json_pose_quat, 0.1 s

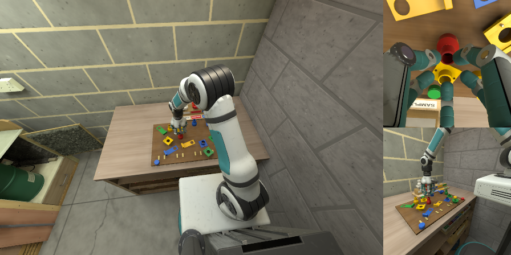R 544 200 113, 0 0 -100, 75 66 0, 35, tips 0 -26 146, 24 -8 147, 16 21 147, -15 21 147, -24 -8 147. Base. Head -7 54. Camera 15 179 876, 58 -7 -81, -12 -99 0
{"arm": {"position": [0.544, 0.200, 0.113], "rotation": [0.001, 0.410, 0.912, -0.002], "gripper": 0.035, "thumb": [0.000, -0.026, 0.146], "index": [0.024, -0.008, 0.147], "middle": [0.016, 0.021, 0.147], "ring": [-0.015, 0.021, 0.147], "little": [-0.024, -0.008, 0.147]}, "base": [0.000, 0.000, 0.000], "head": [-0.120, 0.948]}

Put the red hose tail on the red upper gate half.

{"arm": {"position": [0.543, 0.201, 0.091], "rotation": [0.000, 0.406, 0.914, 0.002], "middle": [0.015, 0.021, 0.147], "little": [-0.025, -0.008, 0.147]}}
